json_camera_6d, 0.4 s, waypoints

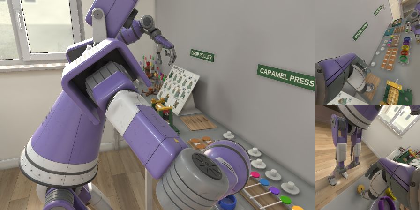R 122 297 750, 0 94 35, -70 -25 67, 42, tips 14 18 124, 24 75 125, 6 75 125, -10 40 66. L 42 -226 1174, -1 94 35, -94 -12 31, 34, tips 15 -22 124, 24 -71 125, 6 -71 125, -10 -40 66. Base. Camera 592, 1 -94 -35
{"right": {"position": [0.122, 0.297, 0.750], "rotation": [-0.717, 0.242, -0.653, -0.697, -0.254, 0.671], "gripper": 0.042, "thumb": [0.014, 0.018, 0.124], "index": [0.024, 0.075, 0.125], "middle": [0.006, 0.075, 0.125], "ring": [-0.010, 0.040, 0.066]}, "left": {"position": [0.042, -0.226, 1.174], "rotation": [-0.331, 0.327, -0.885, -0.944, -0.124, 0.307], "gripper": 0.034, "thumb": [0.015, -0.022, 0.124], "index": [0.024, -0.071, 0.125], "middle": [0.006, -0.071, 0.125], "ring": [-0.010, -0.040, 0.066]}, "base": [0.000, 0.000, 0.000]}

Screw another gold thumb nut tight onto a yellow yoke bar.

{"right": {"position": [0.129, 0.331, 0.760], "rotation": [-0.718, 0.241, -0.653, -0.696, -0.255, 0.671], "gripper": 0.042, "thumb": [0.015, 0.018, 0.124], "index": [0.023, 0.075, 0.125], "middle": [0.006, 0.075, 0.125], "ring": [-0.010, 0.040, 0.066]}, "left": {"position": [0.042, -0.226, 1.174], "rotation": [-0.331, 0.327, -0.885, -0.944, -0.124, 0.307], "gripper": 0.034, "thumb": [0.015, -0.022, 0.124], "index": [0.024, -0.071, 0.125], "middle": [0.006, -0.071, 0.125], "ring": [-0.010, -0.040, 0.065]}, "base": [0.000, 0.000, 0.000]}
